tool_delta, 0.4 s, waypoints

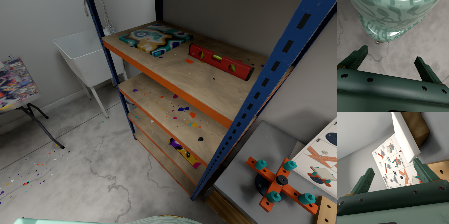R 563 563 -63, 96 12 27, -17 97 15, 92. L -249 947 -55, 24 97 -10, -37 -1 -93, 110. Base. Camera 1491, 0 75 66, 100 0 0

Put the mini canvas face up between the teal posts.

R510536543499500500500 L500500500
